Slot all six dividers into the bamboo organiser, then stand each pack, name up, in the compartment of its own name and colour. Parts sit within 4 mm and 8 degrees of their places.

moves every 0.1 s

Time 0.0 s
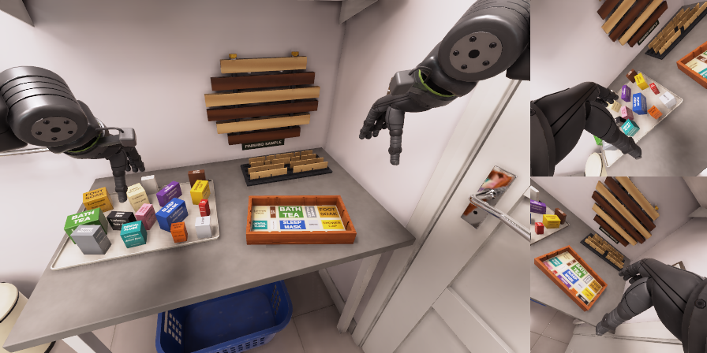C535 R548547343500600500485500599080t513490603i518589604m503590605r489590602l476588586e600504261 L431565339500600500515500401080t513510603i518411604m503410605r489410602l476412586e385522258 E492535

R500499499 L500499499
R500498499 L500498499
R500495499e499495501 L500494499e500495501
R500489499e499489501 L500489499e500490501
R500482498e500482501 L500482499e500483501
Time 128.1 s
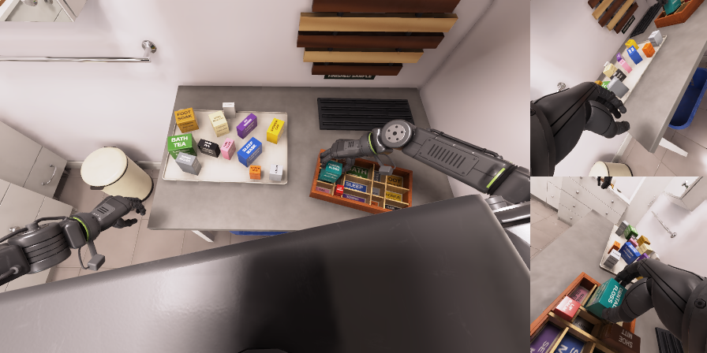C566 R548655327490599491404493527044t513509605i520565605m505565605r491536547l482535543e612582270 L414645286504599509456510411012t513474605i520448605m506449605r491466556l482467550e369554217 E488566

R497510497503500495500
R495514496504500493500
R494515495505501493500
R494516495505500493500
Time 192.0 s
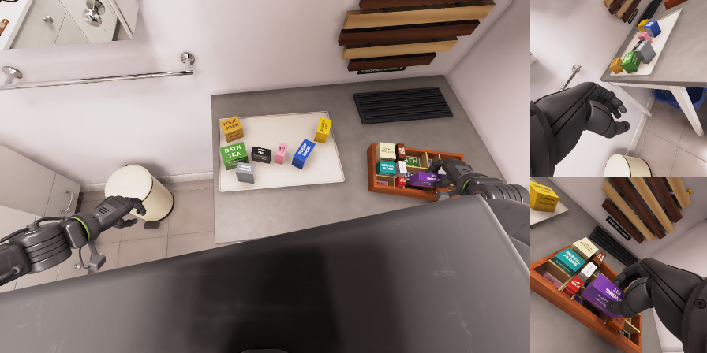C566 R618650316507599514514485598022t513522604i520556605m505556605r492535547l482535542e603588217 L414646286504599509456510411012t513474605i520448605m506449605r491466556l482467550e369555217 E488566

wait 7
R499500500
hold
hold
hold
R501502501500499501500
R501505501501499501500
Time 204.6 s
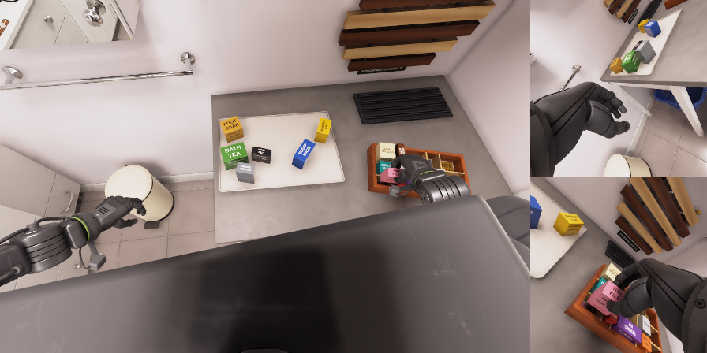C566 R592650320508598515513484598022t512522604i520557605m505557605r491535547l482535543e594598217 L414646286504599510456510411012t513474605i520448605m506449605r491466556l482467550e369555217 E488566

R501513500
R501510500
R500506499
R499503498
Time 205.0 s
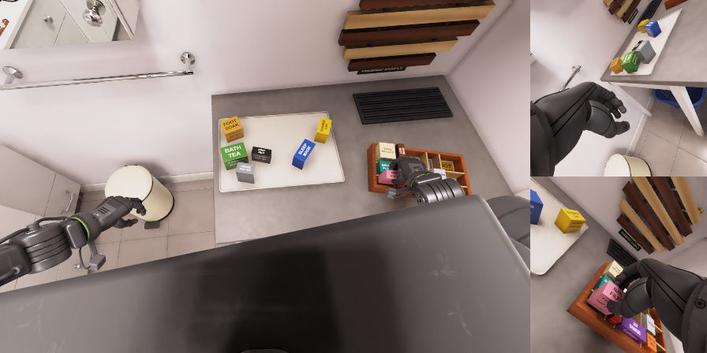C566 R592654320508598516513483598022t512522604i520556605m505557605r491536547l482535542e592599217 L414646286504599509456510411012t513474605i520448605m506449605r491466556l482467550e369555217 E488566

R498502497
R497501497
R497502498
R499504499499500501500
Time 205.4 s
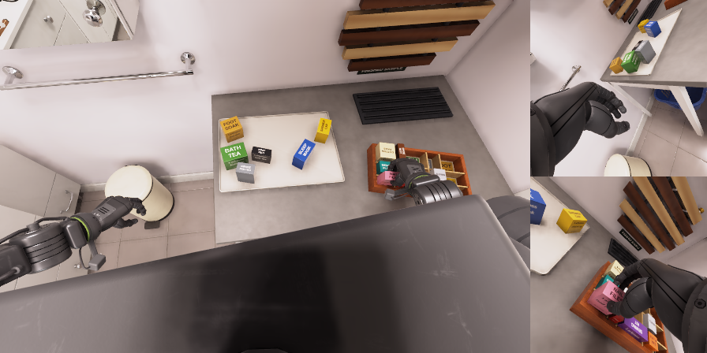C566 R591654319508598516513483598022t512522604i520556605m505557605r491536547l482535542e592600217 L414646286504599510456510411012t513474605i520448605m506449605r491466556l482467550e369555217 E488566

R502507502496500503500
R505511505492500506500
R507514507490500508500
R508516508489501509500
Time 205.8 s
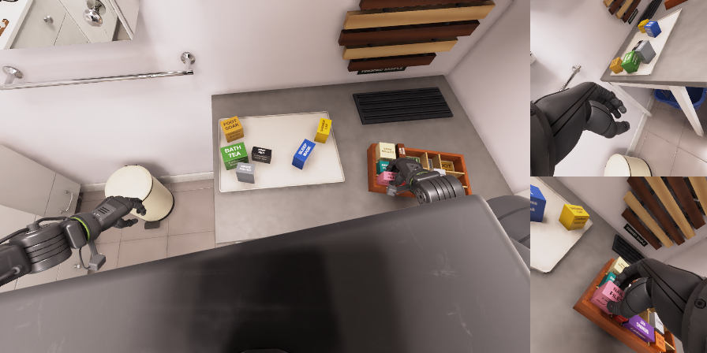C566 R592658321502600508514492599022t512522604i520556605m505557605r491536547l482535542e595599221 L414646286504599510456510411012t513474605i520448605m506449605r491466556l482467550e369555217 E488566

R506514506
R504510503495500504500
R502505501
hold
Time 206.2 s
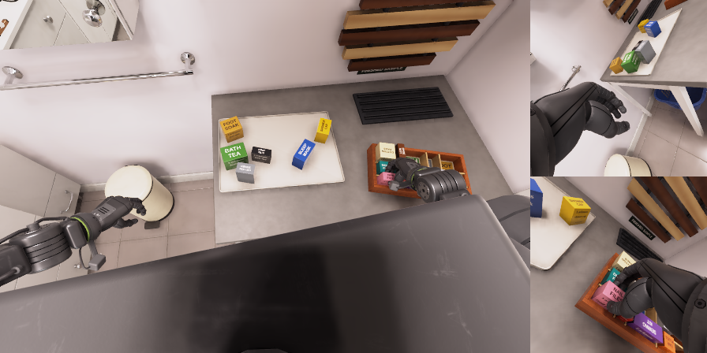C566 R594661322498600502515498599022t512522604i520556605m505557605r491536547l482535542e599598226 L414646286504599509456510411012t513474605i520448605m506449605r491466556l482467550e369555217 E488566

R500501499
hold
Rt502511498
hold
hold
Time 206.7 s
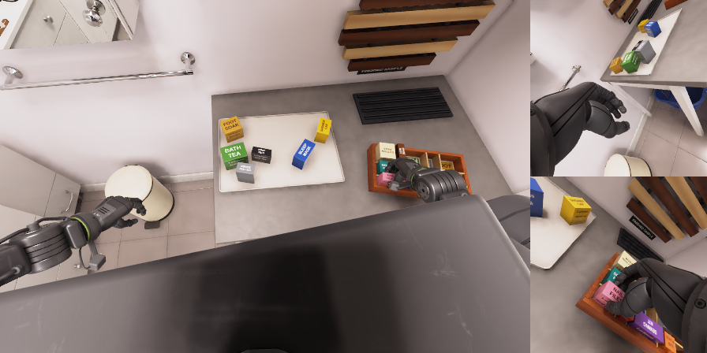C566 R594661322498600502515498599022t512521604i520556605m505557605r491536547l482535542e599598226 L414646286504599509456510411012t513474605i520448605m506449605r491466556l482467550e369555217 E488566

R500499500t501506499i499497500m500497500
R500498500t499500500i500499500m500500501
R500497500t499499500i500501500m500501500
R500496500t500499499i500502499m500502499
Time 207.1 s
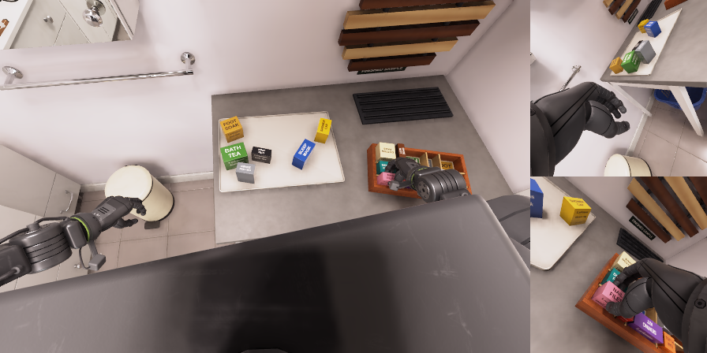C566 R593661322498600502515498599025t512520605i520558605m505558605r491536547l482535542e599598226 L414646286504599509456510411012t513474605i520448605m506449605r491466556l482467550e369555217 E488566

R500490499t500498499m500502499
R498484500t500498500i500503500m500503500
R491481503500495500500t500492500i500508500m500508500r500499503l500499503
R480482508500489499500t501490500i500511500m500511500
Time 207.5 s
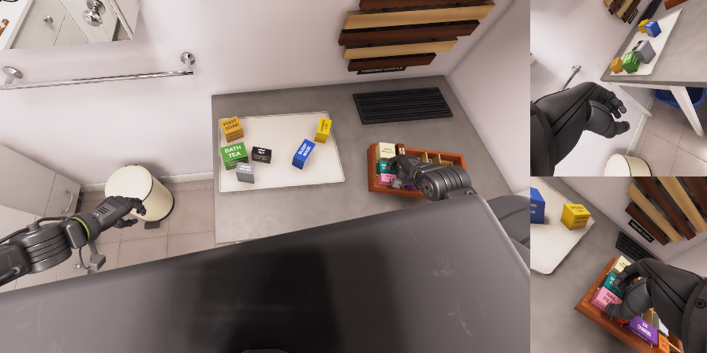C566 R592656322498600502513498599036t512515604i520564605m506564605r491535548l482535544e600597226 L414646286504599510456510411012t513474605i520448605m506449605r491466556l482467550e369555217 E488566

R462488515500480499500t501491500i500509500r500498506l501498505
R445493523500471499500r500500504l500499502
R431497528499464500500r500500502l500500501
R423499531499459500500r500500502l500500501
